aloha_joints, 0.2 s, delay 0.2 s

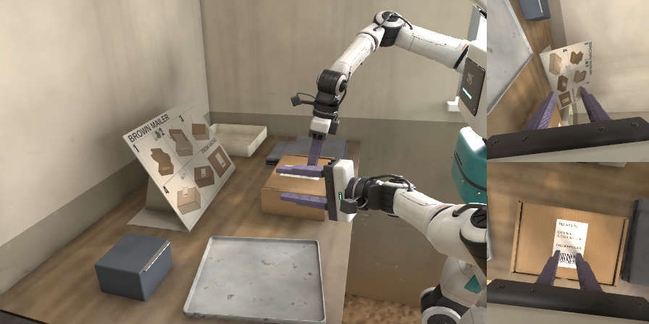R joints 112 14 -120 93 -78 62 71, 501 -45 96, 18 1 -98, 3 -100 0, 38. L joints 61 66 -98 132 -36 -55 17, 524 179 152, 95 -28 -14, 14 -2 99, 60. Torso joints 384. Base. Camera 328 921 537, 34 -85 -39, -93 -36 -5
[1.062, 1.151, -1.718, 2.297, -0.624, -0.952, 0.290, 0.47, 1.962, 0.239, -2.103, 1.618, -1.360, 1.083, 1.246, 0.30, 0.384, 0.000, 0.000, 0.000]

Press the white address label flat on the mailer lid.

[1.062, 1.149, -1.718, 2.296, -0.622, -0.952, 0.290, 0.47, 1.947, 0.236, -2.111, 1.620, -1.370, 1.072, 1.254, 0.30, 0.384, 0.000, 0.000, 0.000]
